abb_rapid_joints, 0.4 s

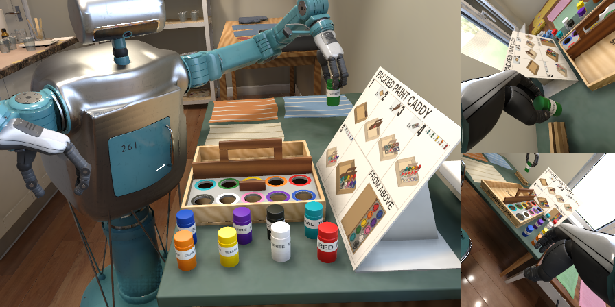R joints 92 85 -42 116 120 -86 -16, 424 -324 192, -6 4 -100, 57 82 0, 49, tips 15 15 124, 21 79 125, 4 79 126. L joints 115 87 -66 107 98 -82 -11, 496 433 198, 8 12 -99, -86 51 0, 29, tips 15 -24 124, 21 -68 125, 4 -68 125. Torso joints 138. Base. Camera 1073 -535 518, -65 63 -42, 72 69 -7
T_ROB_R: MoveAbsJ [92.4,84.7,-42.4,116.1,119.9,-85.7,-15.8], vmax, fine, tool0;
T_ROB_R: g_MoveTo 49.3;
T_ROB_R: Set_thumb [14.9,14.6,124.4];
T_ROB_R: Set_index [20.9,78.8,125.5];
T_ROB_R: Set_middle [3.9,79.1,125.7];
T_ROB_L: MoveAbsJ [114.6,87.0,-66.0,106.7,98.5,-81.7,-11.1], vmax, fine, tool0;
T_ROB_L: g_MoveTo 29.3;
T_ROB_L: Set_thumb [14.8,-23.8,124.2];
T_ROB_L: Set_index [20.7,-68.2,124.9];
T_ROB_L: Set_middle [3.9,-68.0,124.9];
Set_torso [138.3];
Set_base [0.0,0.0,0.0];

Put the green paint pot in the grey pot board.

T_ROB_R: MoveAbsJ [92.3,84.7,-42.5,116.1,119.9,-85.7,-15.8], vmax, fine, tool0;
T_ROB_R: g_MoveTo 49.2;
T_ROB_R: Set_thumb [15.2,14.8,124.3];
T_ROB_R: Set_index [20.8,78.7,125.5];
T_ROB_R: Set_middle [3.9,78.8,125.7];
T_ROB_L: MoveAbsJ [116.9,88.2,-61.1,121.6,101.7,-85.8,2.6], vmax, fine, tool0;
T_ROB_L: g_MoveTo 14.8;
T_ROB_L: Set_thumb [15.4,-37.8,121.2];
T_ROB_L: Set_index [20.8,-59.5,122.8];
T_ROB_L: Set_middle [4.2,-63.4,123.2];
